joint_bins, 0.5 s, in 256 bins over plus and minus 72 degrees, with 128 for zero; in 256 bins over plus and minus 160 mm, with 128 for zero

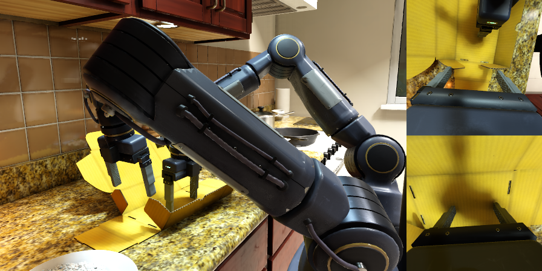R joints -21 46 10 87 -31 59 50, 492 -3 15, 6 0 -100, -5 -100 0, 90. L joints 24 40 53 82 -39 79 -61, 515 150 100, -1 -21 -98, -100 6 0, 106. Torso joints 499. Base. Camera 5 635 341, 54 -82 -19, -84 -54 -2

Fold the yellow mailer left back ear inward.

128 128 128 128 128 128 128 208 126 132 127 127 126 127 126 255 128 128 128 128
